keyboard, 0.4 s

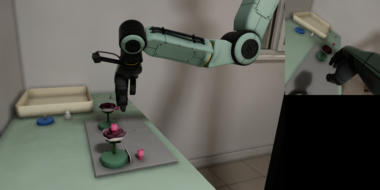R -64 229 710, 0 100 2, -14 -2 99, 32, tips 19 30 149, 31 81 150, 8 82 150, -14 49 80. Camera 387, 1 26 96, 100 -2 0

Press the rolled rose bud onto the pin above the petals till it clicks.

> d43 f22 s74 e1 x1
